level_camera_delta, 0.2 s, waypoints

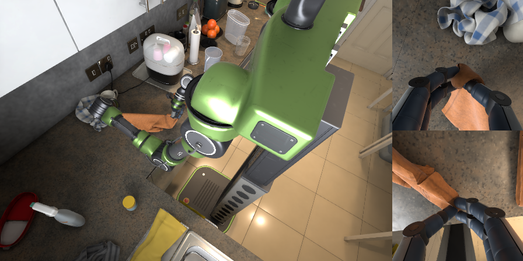R -30 924 686, -4 100 2, 58 0 81, 0, tips 0 -8 145, 12 3 146, -12 3 146. L -361 888 615, -17 98 11, 22 -7 97, 0, tips 0 8 145, 12 -5 147, -12 -4 147. Base. Camera 1903, 7 84 54, 100 -9 0

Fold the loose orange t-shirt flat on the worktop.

R499467491503502505500t500529482i500478487m500478487 L503470482502498503500t500471482i500524487m500523487 B500500500
